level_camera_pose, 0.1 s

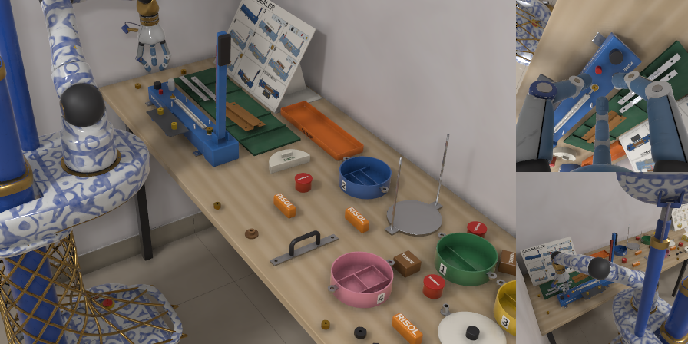R -337 1096 2146, 2 100 1, 77 -2 64, 30, tips 0 -23 146, 20 11 146, -20 12 146. Base. Camera 1245, 0 58 82, 100 0 0
R416774786502600501577498564030t500500500i500500500m500500500 B500500500

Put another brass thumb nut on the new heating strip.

R414774788502600501576498565030t500499500m501500500
